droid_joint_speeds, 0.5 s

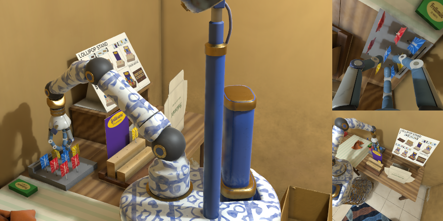R joints 35 47 -10 76 8 58 -12, 496 -367 137, -3 1 -100, 83 -56 -3, 26, tips 0 -21 147, 18 11 147, -18 10 146. Torso joints 559. Base. Camera 152 1219 1038, -5 -90 -43, -100 6 0

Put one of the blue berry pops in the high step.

[-0.02, 0.12, 0.00, 0.02, 0.00, -0.14, 0.03, 0.82, 0.000, 0.000, 0.000, 0.000, 0.000, 0.000, 0.000, 0.000, 0.000, 0.000, 0.000, 0.000, 0.000]
